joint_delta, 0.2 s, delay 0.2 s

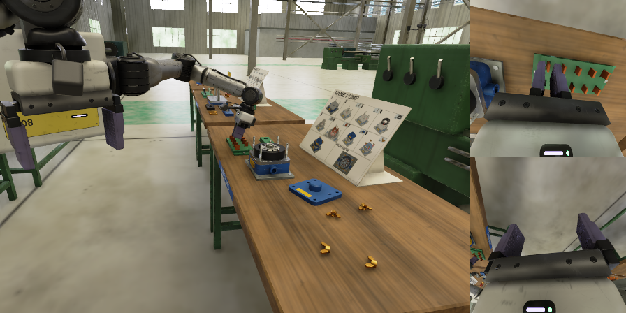R joints 105 26 -88 94 -76 98 -110, 519 -78 1132, 0 0 -100, 0 -100 0, 94. L joints 87 126 -105 102 99 -90 -149, 80 659 904, -19 -29 -94, -83 55 -1, 13. Torso joints 305. Camera 911 -175 1256, -66 66 -36, 70 72 2

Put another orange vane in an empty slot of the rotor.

R498500501501498500501500 L520492431481480552490500 T501
